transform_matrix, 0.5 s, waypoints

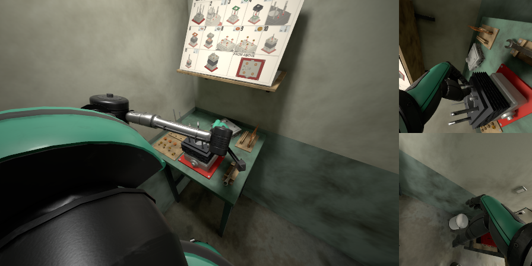R 377 -441 403, 0 0 -100, 100 0 0, 96, tips 15 -12 123, 21 106 124, 4 106 125, -13 107 122, -28 104 102. L 405 318 153, 3 64 -77, -100 -4 -7, 0, tips 15 -37 124, 16 -55 126, 6 -44 65, -10 -42 57, -22 -41 52. Base. Head 45 39. Camera 85 60 554, 51 54 -66, 70 -71 -4
right matrix: 0.000 1.000 0.000 0.377 1.000 0.000 0.001 -0.441 0.001 0.000 -1.000 0.403; gripper: 0.096; thumb: 0.015 -0.012 0.123; index: 0.021 0.106 0.124; middle: 0.004 0.106 0.125; ring: -0.013 0.107 0.122; little: -0.028 0.104 0.102
left matrix: 0.076 -0.997 0.035 0.405 -0.771 -0.037 0.635 0.318 -0.632 -0.075 -0.771 0.153; gripper: 0.000; thumb: 0.015 -0.037 0.124; index: 0.016 -0.055 0.126; middle: 0.006 -0.044 0.065; ring: -0.010 -0.042 0.057; little: -0.022 -0.041 0.052
base: 0.000 0.000 0.000
head: 0.781 0.687

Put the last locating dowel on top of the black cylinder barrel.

right matrix: 0.000 1.000 0.000 0.378 1.000 0.000 0.000 -0.440 0.000 0.000 -1.000 0.403
left matrix: 0.074 -0.997 0.033 0.405 -0.772 -0.036 0.634 0.318 -0.631 -0.072 -0.772 0.157; thumb: 0.017 -0.045 0.122; index: 0.018 -0.046 0.123; ring: -0.011 -0.042 0.057; little: -0.021 -0.041 0.052
head: 0.783 0.686
